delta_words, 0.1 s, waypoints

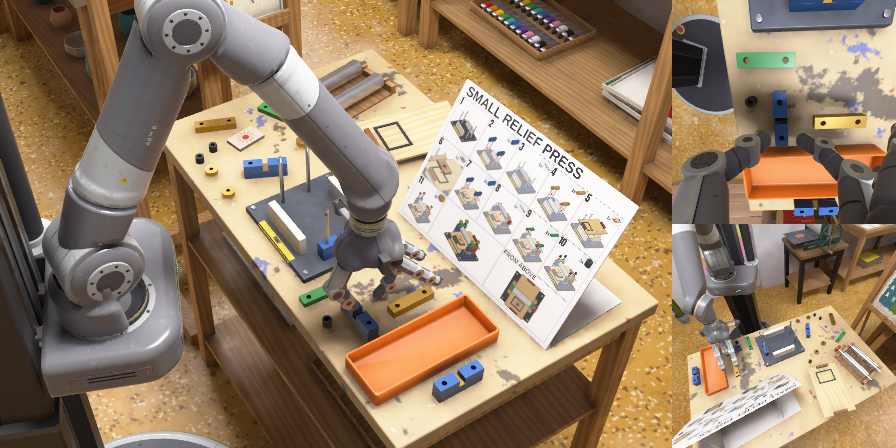R 47 1220 1041, 0 100 1, 89 0 45, 31, tips 0 -29 176, 30 125 157, 0 26 178, -30 122 160. Base. Camera 1305, 0 71 71, 100 0 0

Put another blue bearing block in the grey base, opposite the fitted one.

R right 2 down 9 near 5 ccw 4 open 1t500501500i500500500m500500501r500504496
